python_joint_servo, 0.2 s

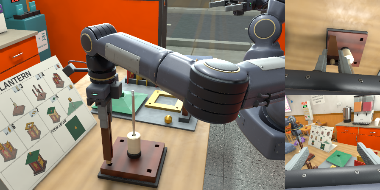R joints 20 -25 -69 131 50 89 44, 209 -364 399, 90 42 -7, 42 -91 -2, 110. L joints 35 71 78 77 96 -96 31, 566 220 188, 0 0 -100, -13 -99 0, 21. Torso joints 589. Base. Camera 396 840 582, 10 -89 -45, -99 -11 -1
right.servo_j([0.341, -0.435, -1.202, 2.281, 0.878, 1.551, 0.766])
right.gripper.move(0.110)
left.servo_j([0.614, 1.237, 1.358, 1.337, 1.672, -1.671, 0.537])
left.gripper.move(0.021)
torso.move(0.589)
base.move(0.000, 0.000, 0.000)

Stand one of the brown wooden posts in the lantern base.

left.servo_j([0.614, 1.247, 1.351, 1.333, 1.672, -1.669, 0.535])
left.gripper.move(0.010)
